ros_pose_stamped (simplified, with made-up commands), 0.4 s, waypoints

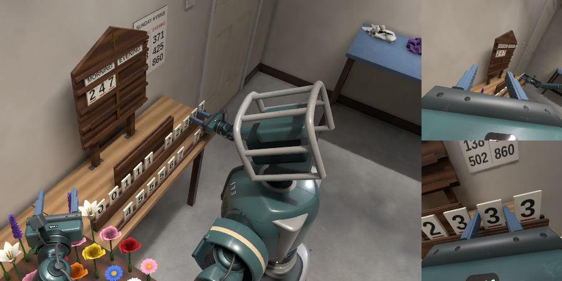R 547 -543 100, 100 -1 0, -1 -100 -1, 49. L 461 334 478, 67 -74 -3, -74 -67 0, 62. Base. Camera -33 686 1212, 27 -68 -68, -87 -47 13
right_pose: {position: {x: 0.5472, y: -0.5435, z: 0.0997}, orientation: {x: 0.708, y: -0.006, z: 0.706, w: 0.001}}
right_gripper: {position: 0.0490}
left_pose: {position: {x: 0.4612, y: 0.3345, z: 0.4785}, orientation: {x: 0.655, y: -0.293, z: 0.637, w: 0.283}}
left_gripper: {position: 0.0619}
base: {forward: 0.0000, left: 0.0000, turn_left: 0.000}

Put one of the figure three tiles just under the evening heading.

right_pose: {position: {x: 0.5597, y: -0.5315, z: 0.2077}, orientation: {x: 0.712, y: -0.004, z: 0.703, w: -0.001}}
right_gripper: {position: 0.0433}
base: {forward: 0.0001, left: -0.0001, turn_left: 0.000}
